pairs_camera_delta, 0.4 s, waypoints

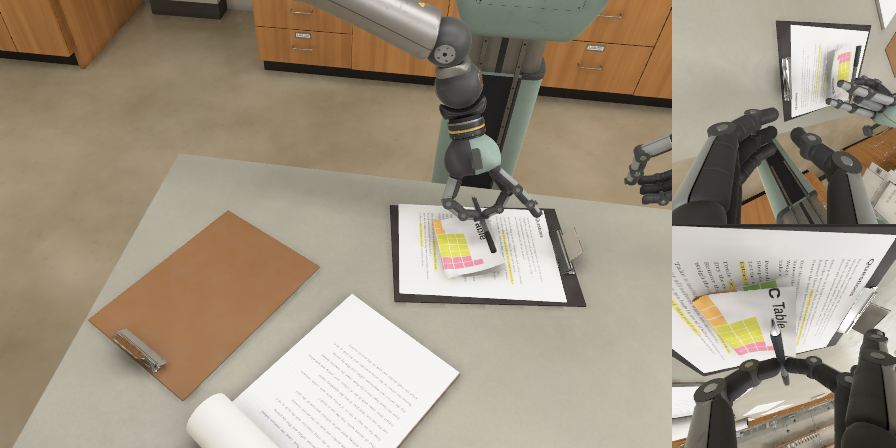R 255 -10 983, 24 93 27, 97 -21 -12, 3, tips 0 -13 129, 23 91 138, 0 8 131, -23 86 142. L 500 -68 921, -47 53 71, -86 -46 -23, 15, tips 0 17 145, 23 -15 147, 0 -15 147, -23 -15 147. Camera 781, 0 -69 -73

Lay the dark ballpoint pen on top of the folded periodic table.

R: position x=+0 y=+8 z=+7 rotation rx=+0.1 ry=+0.3 rz=+0.4 grip=-3 thumb thumb_x=+0 thumb_y=+3 thumb_z=-2 index index_x=+0 index_y=+0 index_z=+0 middle middle_x=+0 middle_y=-7 middle_z=-4 ring ring_x=+0 ring_y=+0 ring_z=+0 | L: position x=+0 y=+0 z=+0 rotation rx=+0.0 ry=+0.0 rz=-0.1 grip=-1 thumb thumb_x=+0 thumb_y=+0 thumb_z=+0 index index_x=+0 index_y=+0 index_z=+0 middle middle_x=+0 middle_y=+0 middle_z=+0 ring ring_x=+0 ring_y=+0 ring_z=+0
